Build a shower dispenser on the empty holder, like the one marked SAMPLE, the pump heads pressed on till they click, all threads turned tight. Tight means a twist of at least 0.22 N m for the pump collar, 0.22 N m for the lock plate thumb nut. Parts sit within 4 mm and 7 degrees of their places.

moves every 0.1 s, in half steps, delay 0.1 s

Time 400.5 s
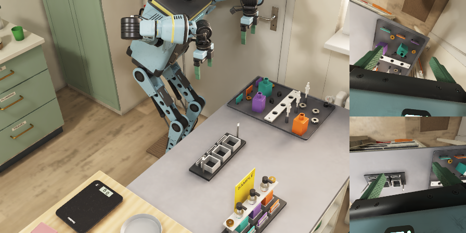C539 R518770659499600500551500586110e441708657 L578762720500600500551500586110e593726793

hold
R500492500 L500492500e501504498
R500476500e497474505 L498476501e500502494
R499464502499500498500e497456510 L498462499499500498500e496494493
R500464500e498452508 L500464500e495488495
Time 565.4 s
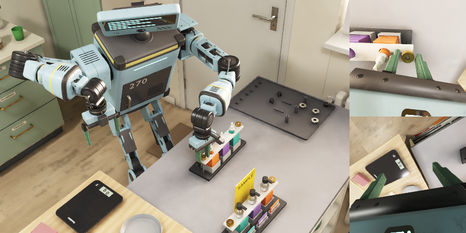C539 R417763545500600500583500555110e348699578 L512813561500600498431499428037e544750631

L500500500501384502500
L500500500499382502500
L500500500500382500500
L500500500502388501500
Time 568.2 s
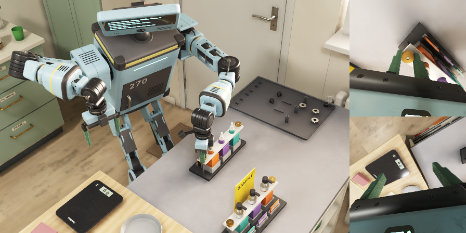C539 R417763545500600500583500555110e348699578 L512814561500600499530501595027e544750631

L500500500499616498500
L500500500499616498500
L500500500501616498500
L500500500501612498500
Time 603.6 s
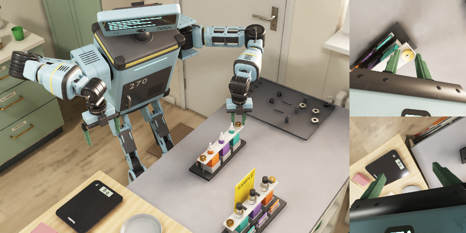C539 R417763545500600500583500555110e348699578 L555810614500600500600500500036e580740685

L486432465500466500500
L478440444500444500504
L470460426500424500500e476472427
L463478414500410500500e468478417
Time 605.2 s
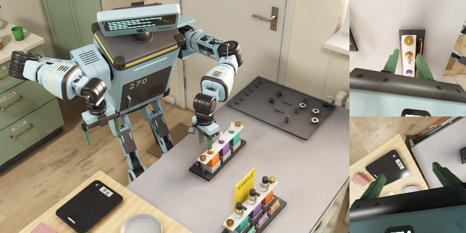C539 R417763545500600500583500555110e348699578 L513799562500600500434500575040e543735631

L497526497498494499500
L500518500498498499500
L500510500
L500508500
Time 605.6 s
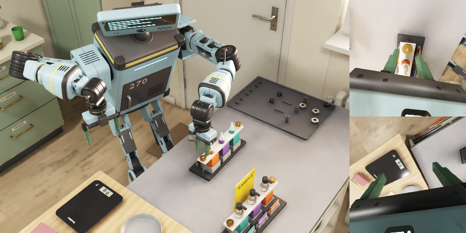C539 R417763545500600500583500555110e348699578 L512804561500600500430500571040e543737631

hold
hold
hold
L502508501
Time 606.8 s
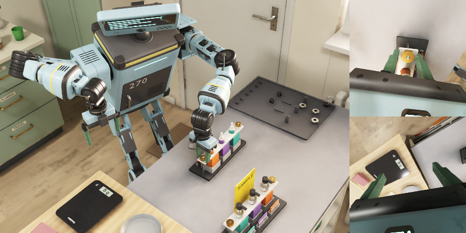C539 R417763545500600500583500555110e348699578 L512814561501600500430501571040e542741630

hold
L500498500500526500460
L500498500500556500500
L500500500500582500500
L500500500500602500500
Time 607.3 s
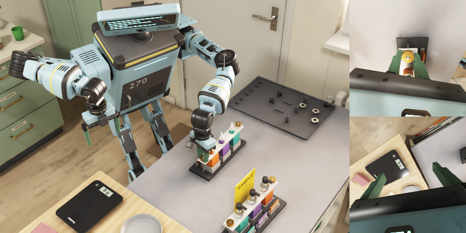C539 R417763545500600500583500555110e348699578 L512814561501600500446501584027e542742630

L500500500500612500500
L499500502501614498500
L499500502501614498500
L499500502500612500500
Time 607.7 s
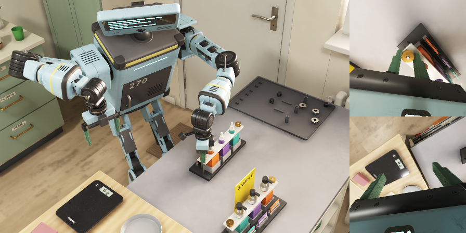C539 R417763545500600500583500555110e348699578 L512814561501600500532500595028e542744630

L500500500500592500500
L499502502500570500500
L499502502500540500500
hold
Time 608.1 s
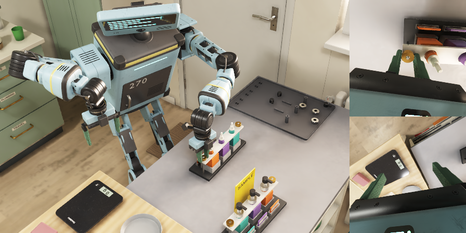C539 R417763545500600500583500555110e348699578 L512814561501600499581500558028e543745630

hold
L502500501501516498500e499496498
L502500501502532499500
L502502501502526501500
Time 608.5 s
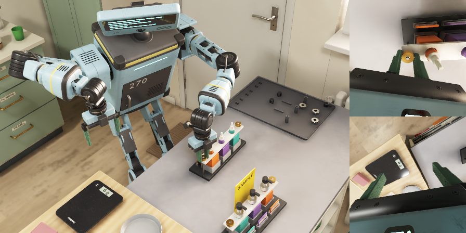C539 R417763545500600500583500555110e348699578 L512814561501600499586499550027e543745630

hold
hold
hold
L500500500500502500510
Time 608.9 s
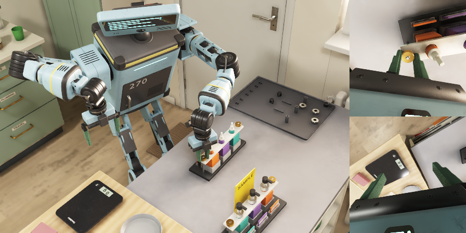C539 R417763545500600500583500555110e348699578 L512814561501600500590499544027e543745630

hold
hold
L500498500
hold
hold
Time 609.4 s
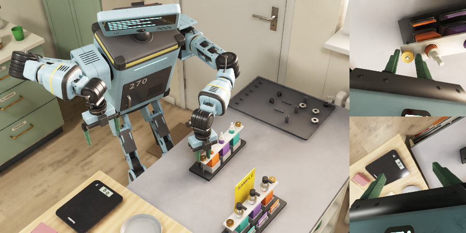C539 R417763545500600500583500555110e348699578 L512814561501600500590499543037e543745630

hold
L500488500
L500472500
L505446503500498500500
L512430507501494498500
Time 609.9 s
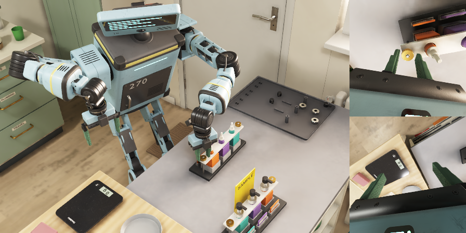C539 R417763545500600500583500555110e348699578 L512810561501600500590499543037e544741631

L526426517500488500500
L542436528500480500509e536454535
L567456543500470500500
L581478553500462500500
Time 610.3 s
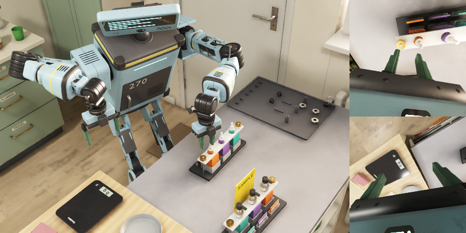C539 R417763545500600500583500555110e348699578 L519795566501600499584499554046e552732638

L590500559501460502500
L590514559501460502500
L589520561502458501500
L587522561501458498500
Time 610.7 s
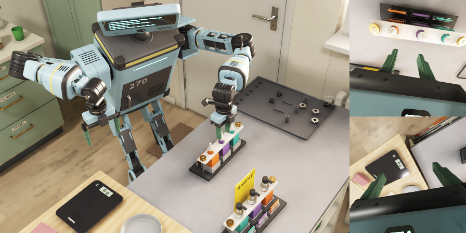C539 R417763545500600500583500555110e348699578 L539795579500600500564500577046e565733653

L587522561500460500500e542504567
L587522562502460501500e537502570
L587520562500458500500
L586520564500458500500
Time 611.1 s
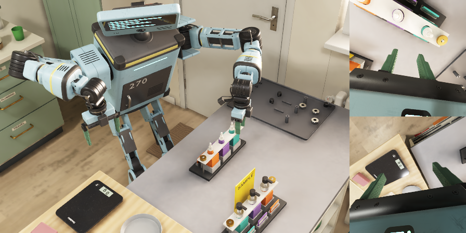C539 R417763545500600500583500555110e348699578 L556799591500600500541500591046e572734665

L586520564502460501500
L584522566502460501500
L584522566500458500500
L583522568501458498500e513506561
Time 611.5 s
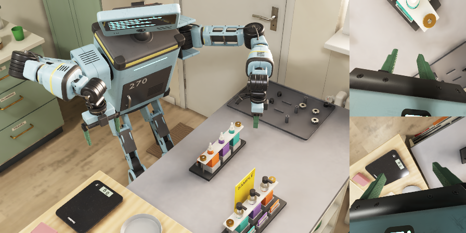C539 R417763545500600500583500555110e348699578 L574804605500600501511499599046e578737680

L583520568501460498500
L581520569500460500500
L580522571500458500500
L578520571500458500500
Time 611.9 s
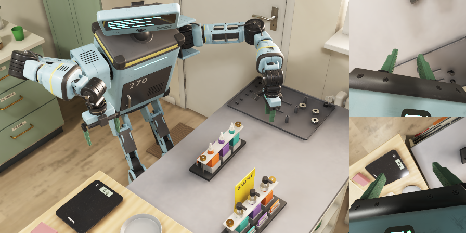C539 R417763545500600500583500555110e348698578 L593809620500600501479499598046e581739694

L578520573500460500500
L577522574501460498500
L575520576501458498500e497504541
L574522578500458500500
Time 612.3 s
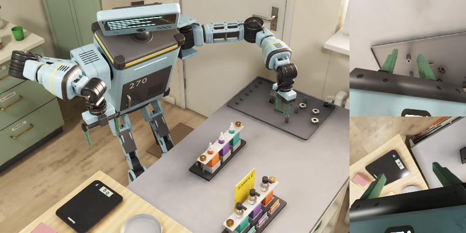C539 R417763545500600500583500555110e348698578 L612814638500600500447500585046e581742707

L574520578500460500500
L573522577501460498500
L573522577501458498500
L573524577500460500500
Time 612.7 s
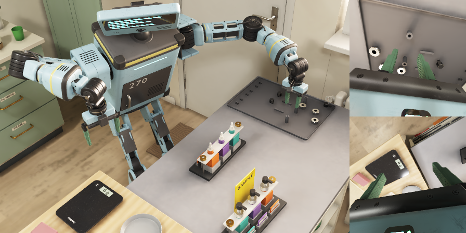C539 R417763545500600500583500555110e348698578 L628818655500600500423500564046e580745712

L568526572500464500500
L558530561501468498500
L544528545501476498500
L529526531501484498500
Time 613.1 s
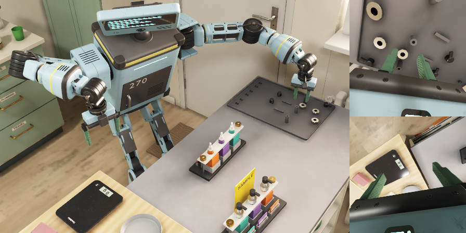C539 R417763545500600500583500555110e348698578 L642825669500600500409500541046e580749710

L514522516500490500500
L506516508
L502510501
L500508500
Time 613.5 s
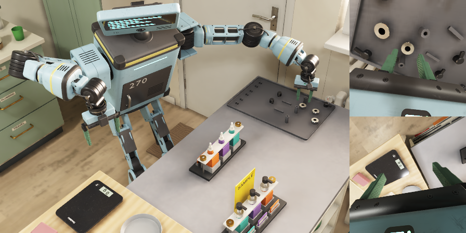C539 R417763545500600500583500555110e348698578 L645828673500600500407500536046e581751708

hold
hold
hold
L501508498
L501518498
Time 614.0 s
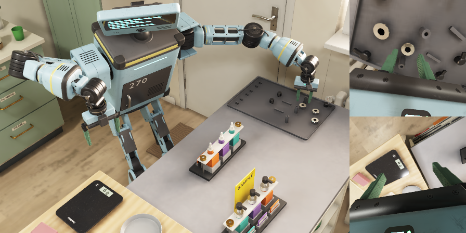C539 R417763545500600500583500555110e348698578 L645830673500600500407500536046e581752708

L499532498
L499540498
L499534498
L500522500
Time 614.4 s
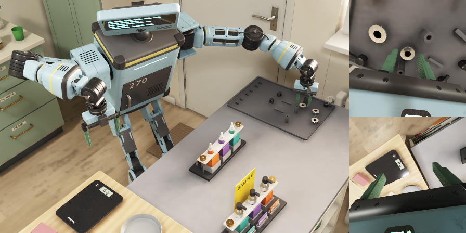C539 R417763545500600500583500555110e348698578 L645837672500600500407500536046e580756704

L500512500
hold
hold
L500498500501500498460
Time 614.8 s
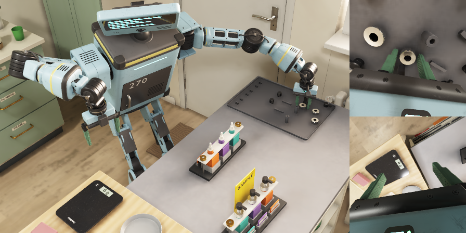C539 R417763545500600500583500555110e348698578 L645839672500600500407500536046e580756704

L500500500501500498460
L500500500500500500460
hold
hold
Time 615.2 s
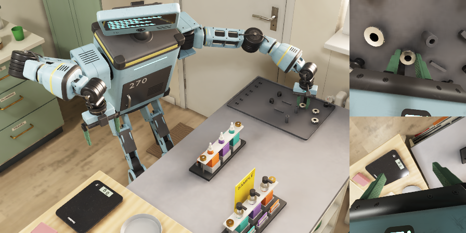C539 R417763545500600500583500555110e348698578 L645839672500600500407500536033e580756704

hold
L500488500
L501472498e504480507
L497448495500496500500e504464518
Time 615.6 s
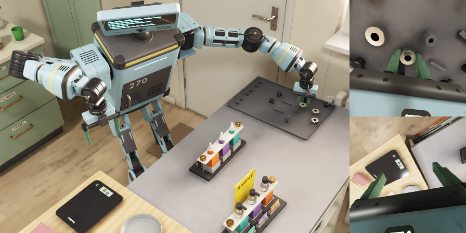C539 R417763545500600500583500555110e348698578 L645837672500600500407500536033e580756705

L490430491500492500500
L480422480500488500500
L469428469499482502500
L453436452499470502500
